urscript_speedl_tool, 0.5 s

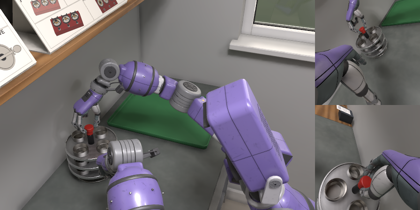R -248 747 953, 0 100 0, -85 0 -53, 29, tips 15 25 124, 24 69 126, 6 70 125, -10 40 66. L -121 725 671, 0 100 0, 54 0 -84, 65, tips 15 8 124, 15 -100 126, 6 -44 74, -10 -40 66. Base. Camera 952, 0 57 82, 100 0 0

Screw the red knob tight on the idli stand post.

speedl(in_tool([-0.001, 0.000, 0.000, -0.01, 0.01, -0.15]), a=5) # right
rq_move(225) # right
set_thumb([0.000, 0.019, -0.005]) # right
set_index([-0.002, -0.011, -0.002]) # right
set_middle([0.000, -0.009, -0.002]) # right
set_ring([0.000, 0.001, -0.010]) # right
speedl(in_tool([0.000, 0.000, 0.000, 0.00, 0.00, 0.00]), a=5) # left
rq_move(82) # left
set_thumb([0.000, 0.000, 0.000]) # left
set_index([0.000, 0.000, 0.000]) # left
set_middle([0.000, 0.000, 0.000]) # left
set_ring([0.000, 0.000, 0.000]) # left
set_base([0.000, 0.000, 0.000])
